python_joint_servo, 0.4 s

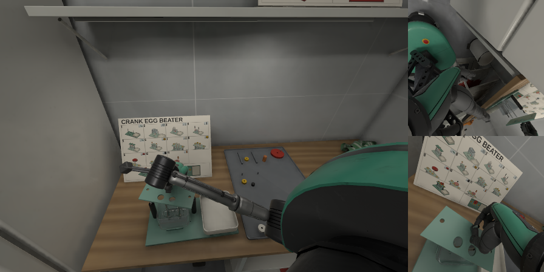R joints 19 24 -36 116 -5 -105 75, 442 -158 1014, 3 5 -100, 76 -65 -1, 0, tips 18 35 107, 19 53 108, 6 45 62, -10 43 56, -22 42 51. L joints -24 19 12 78 96 -72 61, 275 231 834, 37 -91 18, -12 15 98, 96, tips 15 12 123, 21 -106 124, 4 -106 125, -13 -107 122, -28 -104 102. Torso joints 427. Base. Head -34 36. Camera 75 -49 1502, 67 -45 -59, -56 -83 0
right.servo_j([0.325, 0.419, -0.634, 2.017, -0.088, -1.824, 1.317])
right.gripper.move(0.000)
right.move_thumb(0.018, 0.035, 0.107)
right.move_index(0.019, 0.053, 0.108)
right.move_middle(0.006, 0.045, 0.062)
right.move_ring(-0.010, 0.043, 0.056)
right.move_little(-0.022, 0.042, 0.051)
left.servo_j([-0.417, 0.335, 0.213, 1.357, 1.671, -1.256, 1.059])
left.gripper.move(0.096)
left.move_thumb(0.015, 0.012, 0.123)
left.move_index(0.021, -0.106, 0.124)
left.move_middle(0.004, -0.106, 0.125)
left.move_ring(-0.013, -0.107, 0.122)
left.move_little(-0.028, -0.104, 0.102)
torso.move(0.427)
base.move(0.000, 0.000, 0.000)
head.move(-0.592, 0.630)

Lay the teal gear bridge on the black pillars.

right.servo_j([0.326, 0.427, -0.634, 2.017, -0.073, -1.811, 1.296])
right.move_thumb(0.019, 0.045, 0.102)
right.move_index(0.022, 0.042, 0.100)
right.move_ring(-0.011, 0.042, 0.056)
right.move_little(-0.021, 0.042, 0.051)
